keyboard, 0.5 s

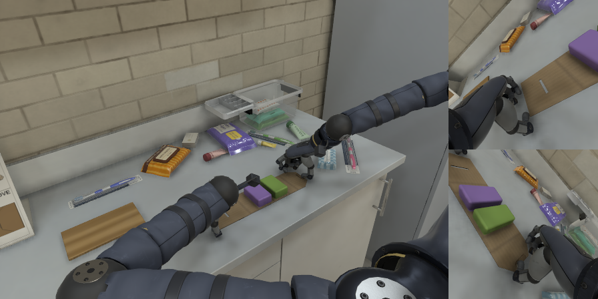R 189 601 798, -2 100 2, -85 -3 52, 27, tips 17 19 106, 16 79 109, 6 43 74, -10 40 66, -21 39 59. L -81 603 598, -1 100 2, 56 2 -82, 28, tips 16 -17 106, 16 -76 107, 6 -43 74, -10 -40 66, -22 -39 60. Base. Camera 600, -3 52 85, 100 6 0

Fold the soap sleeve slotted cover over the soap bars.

R> d16 f1 s2 i1 e1 j1 z3 thumb -2 -7 1 index 0 1 0 middle 0 0 2 ring 0 0 1 little 0 0 1
